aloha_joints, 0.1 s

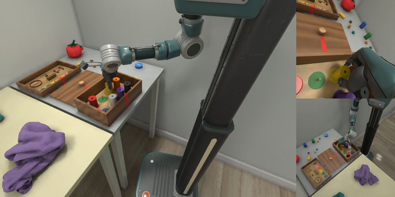R joints -8 13 -27 104 -29 -88 87, 380 -164 75, 0 0 -100, 53 -85 -1, 18, tips 15 23 124, 15 68 125, 6 45 62, -10 42 56, -22 42 51. Torso joints 901. Base. Camera 86 416 550, 12 -73 -67, -98 -18 3
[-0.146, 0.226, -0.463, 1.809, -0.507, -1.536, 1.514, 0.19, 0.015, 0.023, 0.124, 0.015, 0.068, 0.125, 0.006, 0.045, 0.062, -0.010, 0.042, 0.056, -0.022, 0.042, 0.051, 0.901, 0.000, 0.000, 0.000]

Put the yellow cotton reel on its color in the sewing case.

[-0.145, 0.224, -0.462, 1.788, -0.508, -1.519, 1.522, 0.03, 0.016, 0.038, 0.121, 0.017, 0.054, 0.121, 0.006, 0.045, 0.062, -0.011, 0.042, 0.057, -0.021, 0.041, 0.051, 0.901, 0.000, 0.000, 0.000]
